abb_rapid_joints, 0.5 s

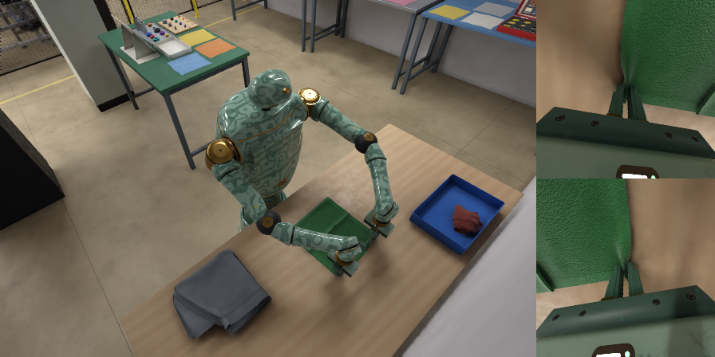R joints 73 7 -68 47 93 -105 -23, 598 -108 815, -3 -1 -100, 100 4 -3, 10. L joints 85 13 -100 52 114 -88 -23, 592 127 815, -3 1 -100, -100 -1 3, 9. Torso joints 309. Base. Camera 838 -603 1975, -53 40 -75, 66 75 -6
T_ROB_R: MoveAbsJ [72.7,7.1,-68.2,46.6,93.0,-104.8,-23.5], vmax, fine, tool0;
T_ROB_R: g_MoveTo 9.7;
T_ROB_L: MoveAbsJ [85.1,12.7,-99.9,51.9,114.3,-87.7,-23.4], vmax, fine, tool0;
T_ROB_L: g_MoveTo 9.0;
Set_torso [309.3];
Set_base [0.0,0.0,0.0];

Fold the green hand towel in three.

T_ROB_R: MoveAbsJ [72.1,7.8,-68.4,48.3,93.1,-105.1,-22.4], vmax, fine, tool0;
T_ROB_R: g_MoveTo 6.8;
T_ROB_L: MoveAbsJ [84.9,13.4,-100.2,53.5,113.7,-87.3,-22.6], vmax, fine, tool0;
T_ROB_L: g_MoveTo 5.9;
Set_base [-0.1,0.0,0.0];
